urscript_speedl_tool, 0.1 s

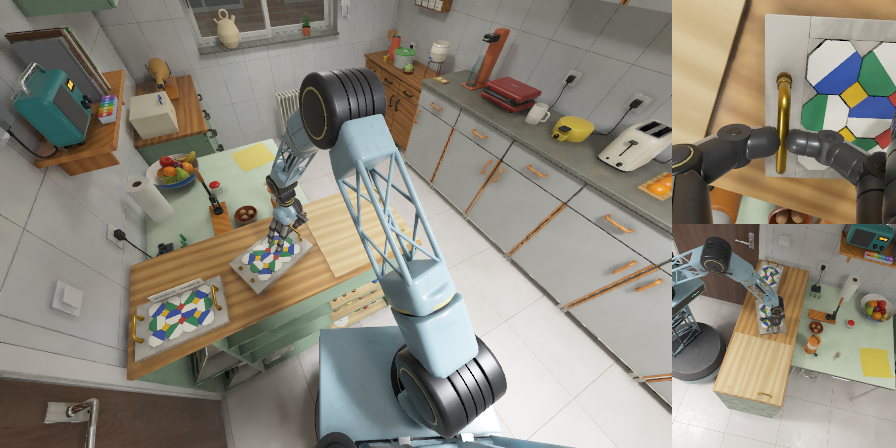R -188 837 623, -1 100 0, -67 0 -74, 3, tips 0 -15 157, 30 106 172, 0 11 159, -30 100 175. Base. Camera 907, 0 79 62, 100 0 0

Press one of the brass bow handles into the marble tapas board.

speedl(in_tool([0.001, -0.002, 0.015, 0.00, 0.00, 0.00]), a=5)
rq_move(255)
set_thumb([0.000, 0.000, 0.000])
set_index([0.000, 0.000, 0.000])
set_middle([0.000, 0.000, 0.000])
set_ring([0.000, 0.000, 0.000])
set_base([0.000, 0.000, 0.00])
